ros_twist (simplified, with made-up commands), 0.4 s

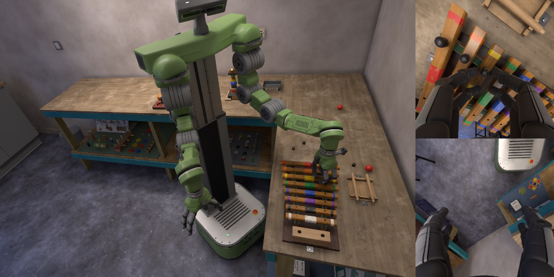R 387 -361 144, 0 0 -100, 0 100 0, 126, tips 18 -74 147, 18 74 147, -18 74 147, -18 -74 147. L 545 160 77, 0 0 -100, 92 -40 0, 22, tips 18 19 147, 18 -19 147, -18 -14 145, -18 15 145. Base. Camera 906 -571 955, -68 39 -62, 60 79 -15

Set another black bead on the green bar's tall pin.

right_twist: {linear: {x: 0.000, y: 0.000, z: 0.000}, angular: {x: 0.00, y: 0.00, z: 0.00}}
right_gripper: {position: 0.126}
right_thumb: {thumb_x: 0.000, thumb_y: 0.000, thumb_z: 0.000}
right_index: {index_x: 0.000, index_y: 0.000, index_z: 0.000}
right_middle: {middle_x: 0.000, middle_y: 0.000, middle_z: 0.000}
right_ring: {ring_x: 0.000, ring_y: 0.000, ring_z: 0.000}
left_twist: {linear: {x: -0.002, y: 0.002, z: 0.038}, angular: {x: 0.00, y: 0.00, z: 0.00}}
left_gripper: {position: 0.024}
left_thumb: {thumb_x: 0.000, thumb_y: 0.000, thumb_z: 0.000}
left_index: {index_x: 0.000, index_y: 0.003, index_z: 0.000}
left_middle: {middle_x: 0.000, middle_y: -0.005, middle_z: 0.003}
left_ring: {ring_x: 0.000, ring_y: 0.004, ring_z: 0.002}
cmd_vel: {linear: {x: 0.000, y: 0.000}, angular: {z: 0.000}}
